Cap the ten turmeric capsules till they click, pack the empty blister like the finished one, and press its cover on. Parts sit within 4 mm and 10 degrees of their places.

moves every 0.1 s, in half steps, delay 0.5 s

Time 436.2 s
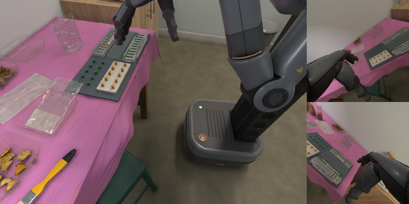C551 R495553451500600499401500511096t517487622i529606624m506607625r482607621e572551507 L497549345500600499599500489096t517513622i529394623m506393625r482393621e569574326

hold
B500500504
B500500515
B500500531
R499500496 L500500497 B500500547
L501500494 B500500559
B500500567
L500500497 B500500572
B500500574
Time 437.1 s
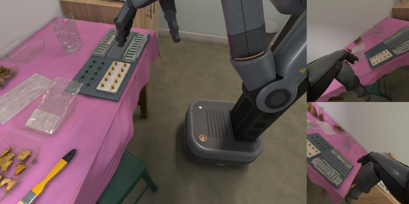C551 R493553447500600499400500507096t517487622i529606624m506607625r482607621e568551505 L499548340500600499600500493096t517513622i529394623m506393625r482393621e571574324

B500500572
B500500566
B500500558
B500500547
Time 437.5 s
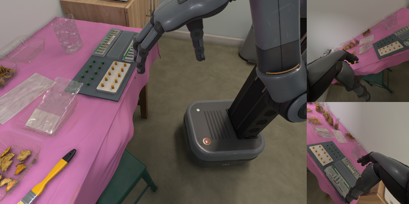C551 R486553422500600499401500488096t517487622i529606624m506607625r482607621e549551494 L513549319500600499599500512096t517513622i529394623m506393625r482393621e587574317

L500500503 B500500534
B500500518
R500500503 L498500504
L498498504
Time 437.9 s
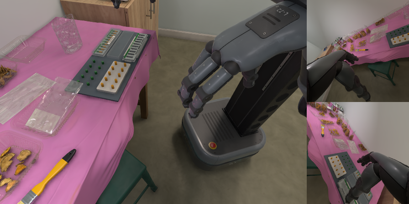C551 R485553395501600500405500468096t517487622i529606624m506607625r482607621e531551478 L531549299500600499595500531096t517513622i529394623m506393625r482393621e604574312

R500500503
hold
hold
hold
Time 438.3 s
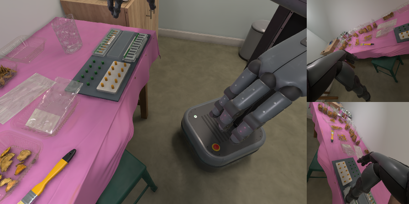C551 R485553386500600500408500462096t517487622i529606624m506607625r482607621e526551472 L538549294500600499593500538096t517513622i529394623m506393625r482393621e610574312

R500504500 L500504500
R500516500e500516500 L500516500e500516500
R500532500e500534500 L500532500e497534500
R500546500e501544502 L500546500e501544502
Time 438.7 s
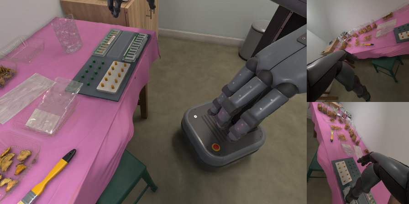C551 R485553387500600500408500462096t517487622i529606624m506607625r482607621e526551473 L538549295501600499593500537096t517513622i529394623m506393625r482393621e610574312

R500550500e504546502 L500552500e508546504
R500548500e504544502 L501550502e507544503
R500540500e500542500 L501540502e500540500
R500530500e495536496 L500528500e489536495
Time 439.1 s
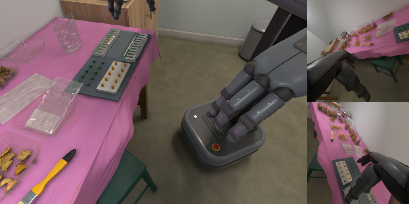C551 R485557387500600500408500462096t517487622i529606623m506607625r482607621e526555473 L538552295501600499593500537096t517513622i529394623m506393625r482393621e610577312

R500514500e495522496 L499514498e488522494
hold
hold
hold
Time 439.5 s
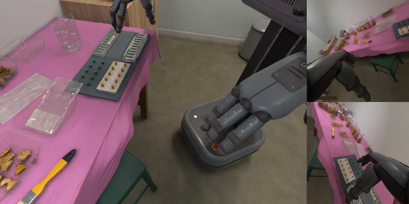C551 R485567387500600499408500462096t517487622i529606623m506607625r482607621e527564473 L538563295501600499593500538096t517513622i529394623m506393625r482393621e611587313

hold
hold
Rr500499500
Rr502480501
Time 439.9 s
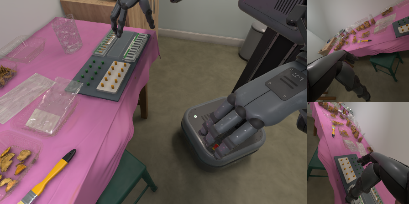C551 R485569387500600499408500462096t517487622i529606623m506607625r482607621e526567473 L538564294501600499593500538096t517513622i529394623m506393625r482393621e610589312

Rr504448488
Rr505437458
Rr503457448
Rr501485460
Rr500499483
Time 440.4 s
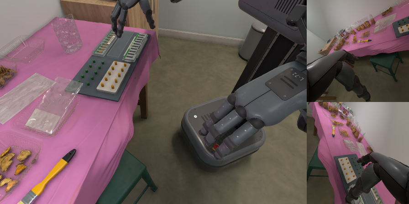C551 R485569387501600500408500462096t517487622i529606623m506607625r482602622e526567473 L538564294501600499593500538096t517513622i529394623m506393625r482393621e610589312

Rr500500494
Rt500502501i500498501m500497500
R497502500t500508502i499492501m500492500
R496502501t500511502i499489501m500488500
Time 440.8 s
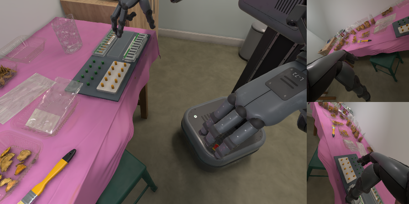C551 R485569387501600500408500462096t517487622i529606623m506607625r487540573e526567473 L538564294501600499593500538096t517513622i529394623m506393625r482393621e610589312

Rt500510501i499488500m500488500
Rt500512500i499489500m500488500
Rt500510500i499488500m500488500
R500500500t500510500i499488500m500488500
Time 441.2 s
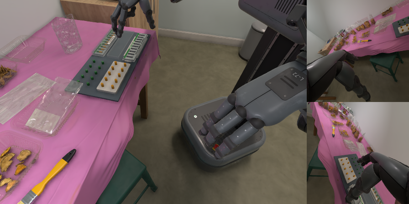C551 R485569387501600500408500462096t517490623i529603624m506604625r487540567e526567473 L538564294501600499593500538096t517513622i529394623m506393625r482393621e610589312

Rt500511500i499488500m500488500
R496502501500502500500t500510500i499488500m500488500
R481504501498508501500t500510500i499488500m500488500
R457508501496518501500t500509500i499488500m500488500e499510481
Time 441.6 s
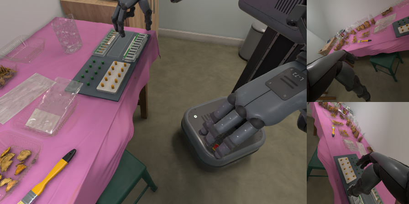C551 R485569387501600500408500462067t517504624i527587625m506588625r487540567e526567473 L538564294501600499593500538096t517513622i529394623m506393625r482393621e610589312

R430516505496528501500t500510500m500488500e500518468
R410528511496538501500t500511500i499494500m500495500e499522460 L500500500
R401538516497544500500t500505500i500498500e500522454
R404546520500546500500t501514496i499491497m500492497r500500499e501520448
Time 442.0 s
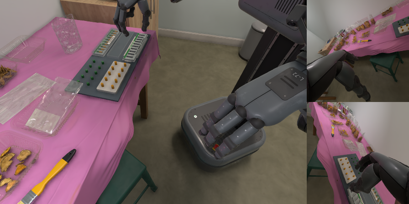C551 R483569387500600499407500464040t517516624i526572625m506573625r487540567e526567473 L538564294501600499593500538096t517513622i529394623m506393625r482393621e610589312

R416552522503546500500t500502500i500498500m500498500r500500501e503520449
R432554521504540499500t500506498i500497499m500498499r500501500e504518453
R449546518506532501500t501518494i499492498m500493497r500500498e504514461
R466536514506522501500t499500500i500501500m500499500r500500499e505510472
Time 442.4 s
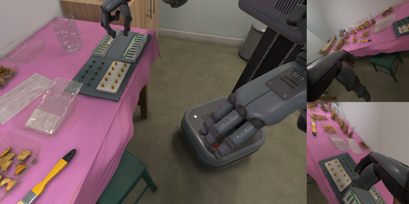C551 R465575389500600496401500490020t517527624i525563625m506564625r487540567e526571464 L538564295501600499593500538096t517513622i529394623m506393625r482393621e610590312

R484520509503512500500t501508498i500496499m500495499r500500499
R495506503t499490504i501506502m500506503r500500501
hold
Rr500500501
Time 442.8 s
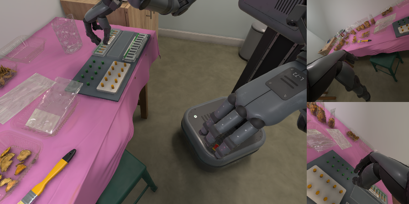C551 R450586394501600499402501519005t517537621i524557623m506559623r487541566e526575454 L538564294501600499593500538096t517513622i529394623m506393625r482393621e610590312

hold
R500502500i500501500
R500506500
R500516500501500502500
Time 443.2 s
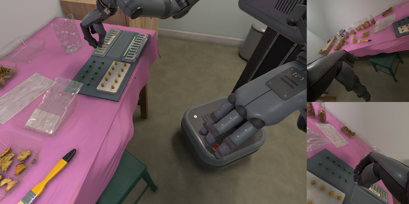C551 R448588395500600500403501524008t517535623i525560624m506560624r487540566e526575452 L538564295501600499593500538096t517513622i529394623m506393625r482393621e610590312

R500538500
R500552500
R500546500
R500530500
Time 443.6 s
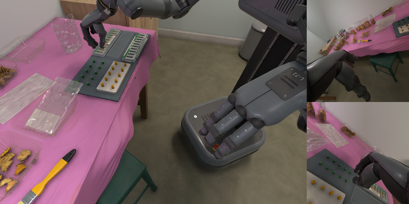C551 R447589395500600500403500524013t516532624i525561625m506562625r487540566e527576452 L538564295501600499593500538096t517513622i529394623m506393625r482393621e610590312

R501520502
R500510500
hold
hold
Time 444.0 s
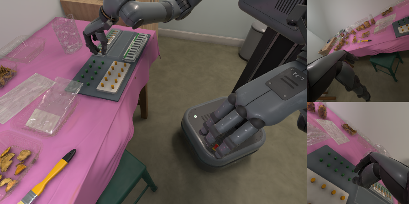C551 R447598395500600500403500524013t516532624i525562625m506562625r487540566e529578453 L538564295501600499593500538096t517513622i529394623m506393625r482393621e610590312

hold
hold
hold
R502512499
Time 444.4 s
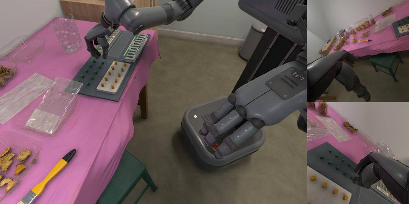C551 R447601395500600500403500524013t516532624i525562625m506562625r487540566e530579453 L538564295501600499593500538096t517513622i529394623m506393625r482393621e610590312

R502522499
R502528499
R500526500
R501520502
R500512500500500503500
hold
R500500500500500500500
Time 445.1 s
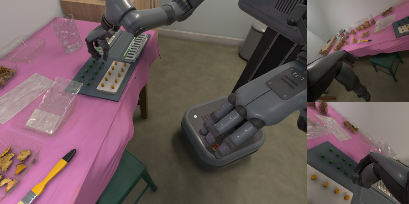C551 R448604395500600500403500524013t516532624i525562625m506562625r487540566e531579453 L538564295501600499593500538096t517513622i529394623m506393625r482393621e610590312

hold
Rt500506500i500495500m500494500
hold
Rt500506500i499494500m500494500
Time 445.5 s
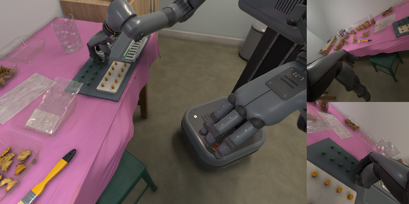C551 R448608394499600500403499524013t516532624i525562625m506562625r487540566e532580454 L538564295501600499593500538096t517513622i529394623m506393625r482393621e610590312

Rt500506500i499494500m500494500
R500496500t500502499i500499499m500498499
R500488500t501505498i500498499m500498498r500500499
R504476499i500499499r500500498
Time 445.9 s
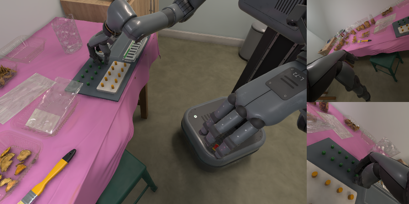C551 R448607394499600500403499524008t516535624i525560625m506559625r487540566e532580454 L538564295501600499593500538096t517513622i529394623m506393625r482393621e610590312

R515466497t501505499i500497500m500497500r500500497
R536466492m500497500r500500497
R565474484m500498500e517512507
R583486479i500498499e526518509
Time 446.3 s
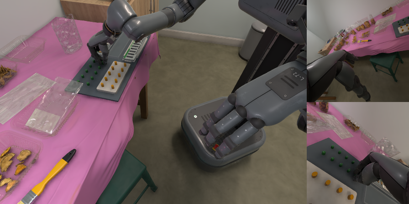C551 R448607394499600500403499524001t516538624i524555625m506555625r487540566e532580454 L538564295501600499593500538096t517513622i529394623m506393625r482393621e610590312

R587498481
R572506484
R550510487
R526510492
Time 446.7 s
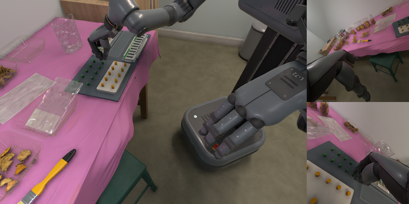C551 R453600393499600500403499524000t517542623i524554625m506552624r487541563e534581454 L538565295501600499593500538096t517513622i529394623m506393625r482393621e610590312

R510508498
hold
hold
hold
